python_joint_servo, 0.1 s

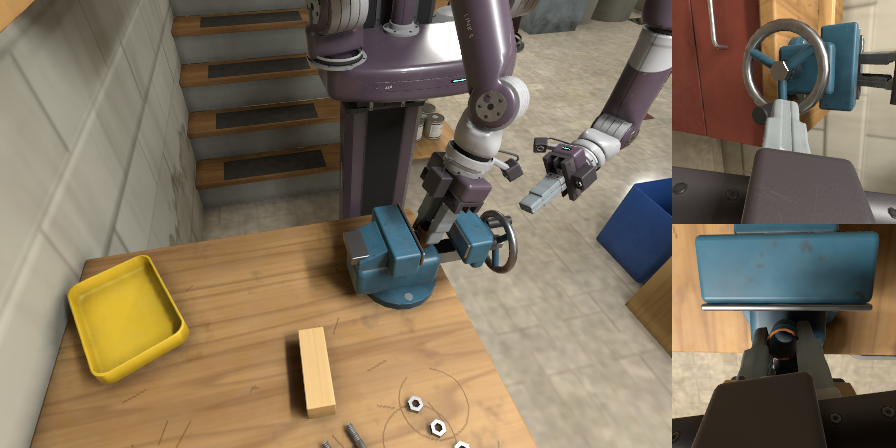R joints -17 36 21 87 -27 41 118, 491 -130 121, 6 -30 -95, -98 -17 -1, 24. L joints 17 50 26 102 -87 -66 71, 450 95 96, 33 -85 -40, -20 -48 86, 0. Torso joints 807. Camera 889 -377 581, -69 16 -71, 22 98 0
right.servo_j([-0.290, 0.635, 0.366, 1.516, -0.478, 0.710, 2.066])
right.gripper.move(0.024)
left.servo_j([0.299, 0.875, 0.455, 1.779, -1.510, -1.158, 1.236])
left.gripper.move(0.000)
torso.move(0.807)

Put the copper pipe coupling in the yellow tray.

right.servo_j([-0.289, 0.583, 0.340, 1.534, -0.447, 0.765, 2.025])
right.gripper.move(0.000)
left.servo_j([0.299, 0.875, 0.456, 1.779, -1.510, -1.158, 1.235])
